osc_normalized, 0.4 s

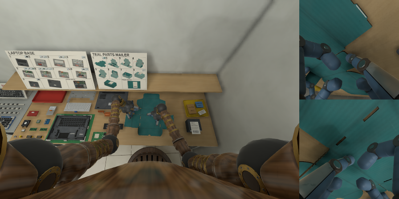R 523 -67 19, 14 10 -99, 3 99 10, 11, tips 0 4 176, 34 0 132, 0 34 132, -34 0 132. L 576 165 19, -1 -42 -91, 4 91 -42, 17, tips 0 3 180, 34 0 132, 0 -34 132, -34 0 132. Base. Head 0 60. Camera 99 1 1109, 50 0 -87, 0 -100 0

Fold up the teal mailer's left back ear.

[0.000, 0.000, 0.000, 0.000, 0.000, 0.000, 0.80, 0.000, -0.023, 0.011, 0.000, 0.000, 0.000, 0.000, 0.000, 0.000, 0.000, 0.000, 0.000, 0.001, -0.008, 0.096, -0.251, 0.021, -0.002, 0.77, 0.000, 0.007, 0.001, 0.000, 0.000, 0.000, 0.000, 0.000, 0.000, 0.000, 0.000, 0.000, 0.000, 0.000, 0.000, 0.000, 0.000]
